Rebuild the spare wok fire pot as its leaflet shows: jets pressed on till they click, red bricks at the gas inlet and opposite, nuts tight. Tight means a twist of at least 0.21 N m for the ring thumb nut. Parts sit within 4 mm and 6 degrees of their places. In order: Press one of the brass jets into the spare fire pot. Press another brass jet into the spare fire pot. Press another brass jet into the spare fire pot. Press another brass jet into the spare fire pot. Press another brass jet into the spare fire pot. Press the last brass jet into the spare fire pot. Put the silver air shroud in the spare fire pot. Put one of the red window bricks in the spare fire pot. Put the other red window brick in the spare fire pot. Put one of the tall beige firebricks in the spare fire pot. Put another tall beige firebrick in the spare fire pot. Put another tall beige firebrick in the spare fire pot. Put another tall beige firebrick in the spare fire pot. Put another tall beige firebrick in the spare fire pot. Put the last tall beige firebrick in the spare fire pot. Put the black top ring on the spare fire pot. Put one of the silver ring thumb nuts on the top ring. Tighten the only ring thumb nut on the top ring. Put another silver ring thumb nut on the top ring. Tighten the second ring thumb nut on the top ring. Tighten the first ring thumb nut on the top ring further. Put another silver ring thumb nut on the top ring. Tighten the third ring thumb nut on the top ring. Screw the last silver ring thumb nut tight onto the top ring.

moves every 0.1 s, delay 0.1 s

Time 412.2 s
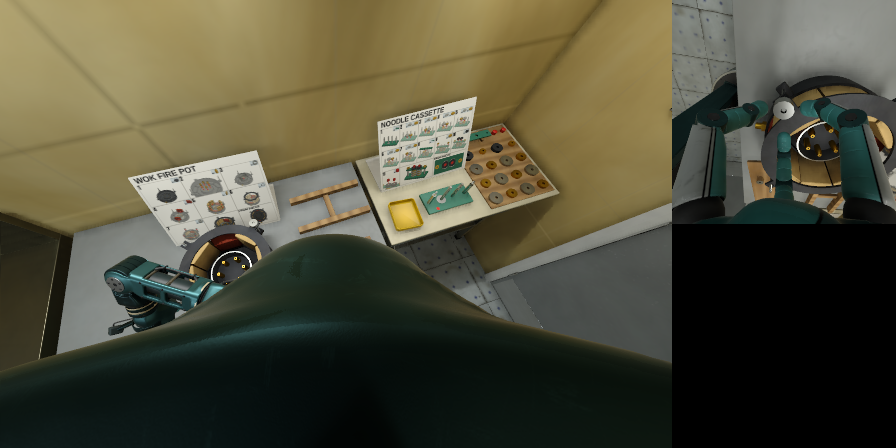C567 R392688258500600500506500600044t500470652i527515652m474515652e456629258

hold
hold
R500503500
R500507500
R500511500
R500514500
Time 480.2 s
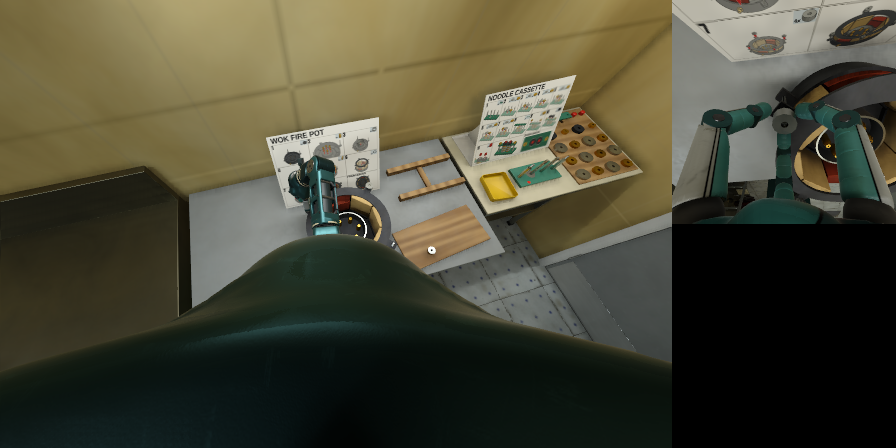C567 R477695358500600500594500465028t500477652i519511651m481511652e500635286

R500499500500505500500t500502500i492496497m508496497
R500500500500517500500t500514493i479488487m522488487
R500500500500530500500t500525485i467481475m534481475
R500500500500537500500t500525485i467481475m533481474
R499499501500539500500i469482477m532482476
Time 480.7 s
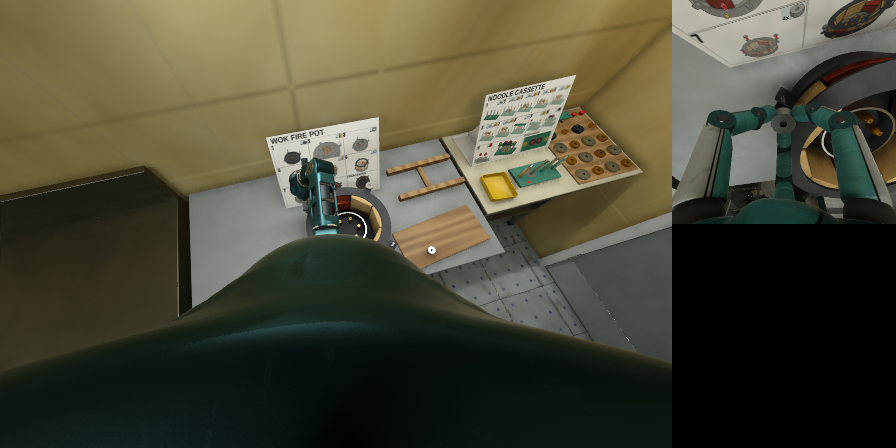C567 R478696358500600500585500447022t500480651i516509650m483510651e500636283

R499499502500539500500t500526484
R500500501501537500500i468481476
R501500500501526500500t500524486i467481475
R502499500
R500500499
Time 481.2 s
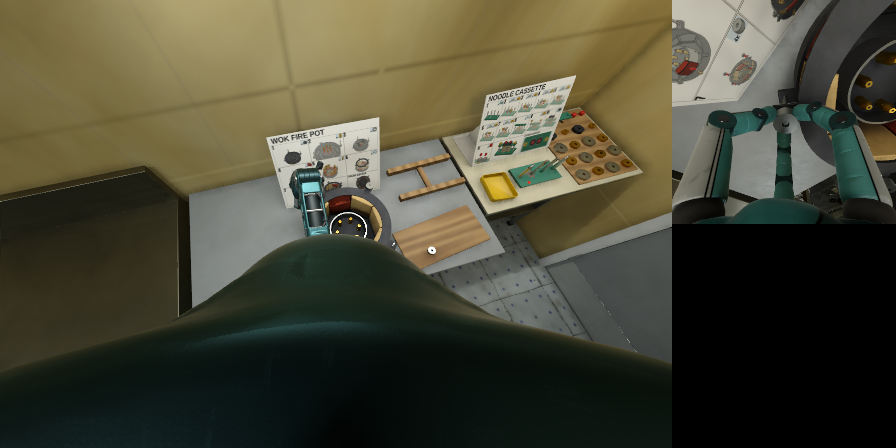C567 R478695358500600500542500409022t500482650i518510651m484509651e498639277

hold
hold
hold
R500500499500500500500t500518490i473485481m528484481
R500500498500499500500t500507497i489494495m512493495
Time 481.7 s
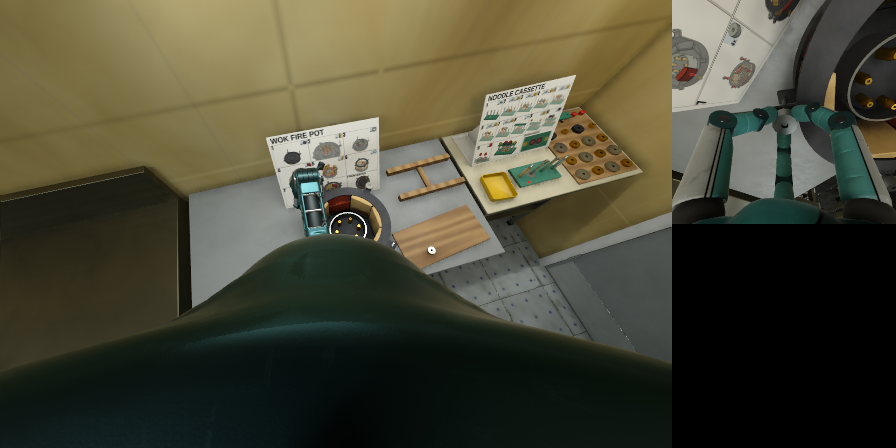C567 R478695358500600500538500407021t500482650i516509651m482510651e498639277

R500500498500498500500t500499500i501500500m500500501
R499500498500494500500t500499500m499500500
R500501498499476499500t500499500i501501500m499501500
R500501499499458499500t500499499i501501499m498501499
R500501500500447500500t500496500i505503500m495503500
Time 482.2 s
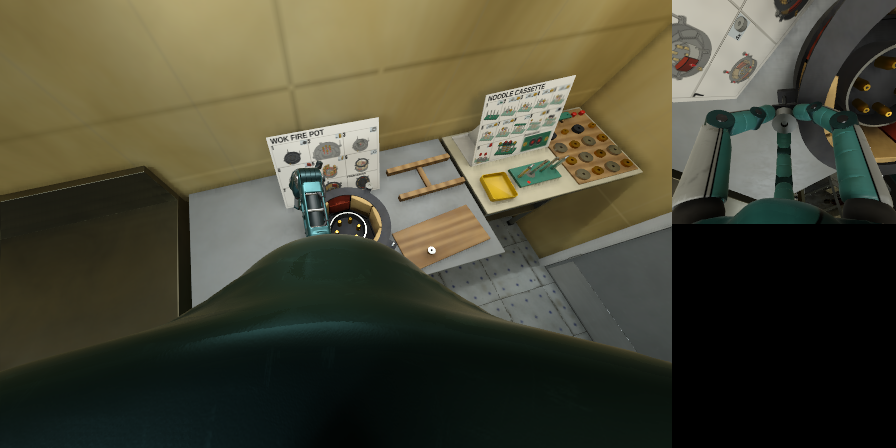C567 R478695358500600500552500415027t500479651i519511651m481511652e498639278

R500500500500447501500t500496502i500500501m501500501
R500499501500465501500t500495502i503501501m507496501
R500499501500487501500i502501501m509495501
R500499501500500501500t500500501i499500500m505497500
R500499500500505500500t500512496i486492494m512493493
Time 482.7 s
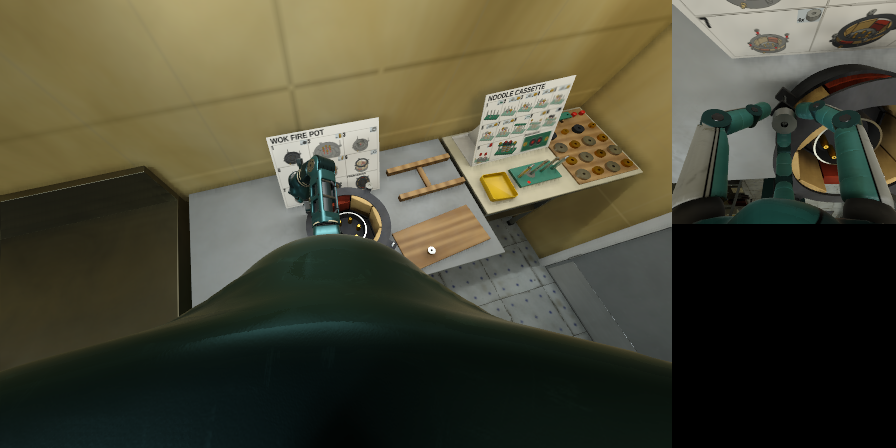C567 R477696358500600500594500467031t500473652i521512652m482510653e500635286

R500500501500517500500t500523490i472484484m525486482
R500500501500529500500t500528484i466480474m533481471
R499499501500537500500t500525486i467481475
R499499501501539500500i469483477m532482474
R498498502501539500500i471484479m531482475
